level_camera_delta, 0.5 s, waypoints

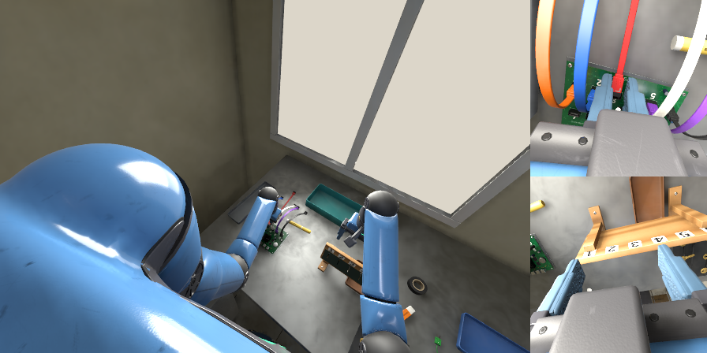R 296 688 326, 0 100 0, 76 0 -65, 94. L 23 883 534, 5 99 14, 83 4 -56, 18. Base. Camera 920, 0 74 68, 100 0 0

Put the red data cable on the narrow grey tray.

R500500500 L500507501 B500500500
